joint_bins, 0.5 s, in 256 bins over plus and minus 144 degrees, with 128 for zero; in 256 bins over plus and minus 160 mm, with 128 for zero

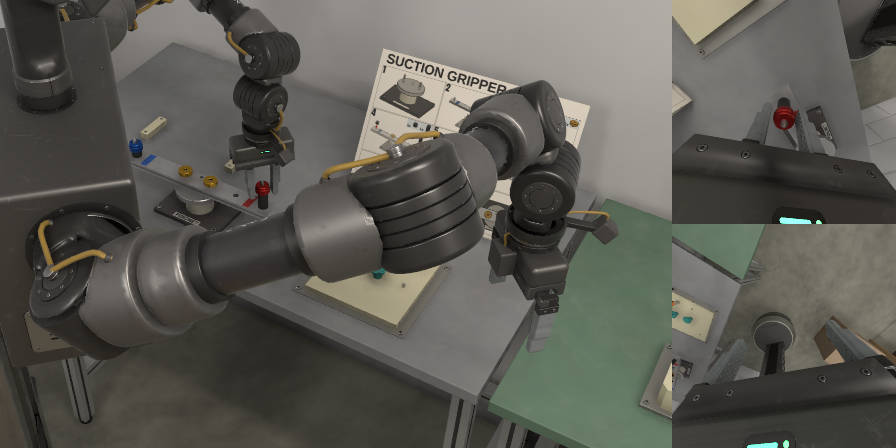R joints 126 25 -126 89 -72 32 148, 574 -267 418, 0 0 -100, 0 -100 0, 110. L joints 81 59 -111 119 -66 -18 61, 383 378 120, 0 0 -100, -100 -7 0, 34. Torso joints 941. Base. Camera 104 -1017 1311, 22 71 -67, 96 -26 3

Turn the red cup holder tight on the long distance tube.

128 128 128 128 128 128 128 255 126 128 131 128 126 128 185 78 128 128 128 128
